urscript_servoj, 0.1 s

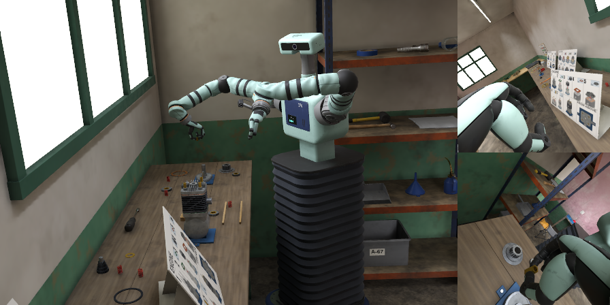R joints 77 86 -95 74 -109 131 -31, 354 -516 183, 0 0 -100, -95 31 0, 2, tips 15 27 91, 15 47 92, 6 37 58. L joints 123 82 -112 105 -150 95 -95, 550 403 413, 41 11 -91, -44 -85 -30, 13, tips 14 -21 91, 14 -57 91, 6 -36 62. Torso joints 330. Base. Camera 1387 1943 886, -42 -86 -28, -89 46 -7
servoj([1.3429, 1.5050, -1.6546, 1.2908, -1.8969, 2.2908, -0.5411]) # right
rq_move(249) # right
set_thumb([0.015, 0.027, 0.091]) # right
set_index([0.015, 0.047, 0.092]) # right
set_middle([0.006, 0.037, 0.058]) # right
servoj([2.1480, 1.4398, -1.9598, 1.8248, -2.6096, 1.6622, -1.6587]) # left
rq_move(215) # left
set_thumb([0.014, -0.021, 0.091]) # left
set_index([0.014, -0.057, 0.091]) # left
set_middle([0.006, -0.036, 0.062]) # left
set_torso([0.330])
set_base([0.000, 0.000, 0.0000])

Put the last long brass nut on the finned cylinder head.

servoj([1.4358, 1.5106, -1.7162, 1.3317, -2.0024, 2.3592, -0.6967]) # right
rq_move(255) # right
set_thumb([0.015, 0.030, 0.090]) # right
set_index([0.015, 0.044, 0.091]) # right
rq_move(214) # left
set_thumb([0.014, -0.022, 0.091]) # left
set_index([0.014, -0.058, 0.092]) # left
set_base([0.000, 0.000, 0.0003])
